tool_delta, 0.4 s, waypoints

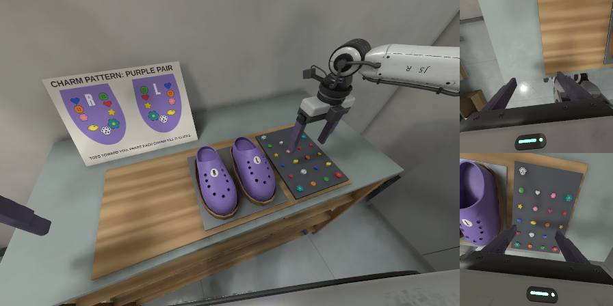R 252 398 384, 1 100 0, 94 -1 34, 105. L -390 312 77, 0 100 0, 94 0 34, 110. Base. Head -7 49. Camera 1334, 0 76 65, 100 0 0

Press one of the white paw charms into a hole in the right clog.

R453488559501500500428 L500500500 B500500500 E500500
